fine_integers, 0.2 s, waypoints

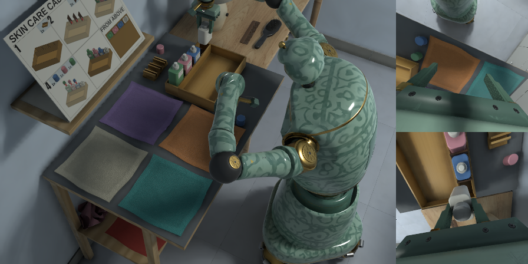R 638 -326 170, 0 1 -100, 98 -17 0, 43. L 406 162 187, 0 0 -100, 0 100 0, 110. Base. Camera 196 1164 1481, 18 -58 -79, -95 -31 1
63805,-32557,17016,-24014,-20149,-12,4282,40642,16212,18705,19,-31403,-13,11000,0,0,0

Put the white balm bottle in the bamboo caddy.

65244,-32825,16530,-24064,-20209,-95,3693,40624,16208,18714,19,-31406,-1,11000,-1,5,-3
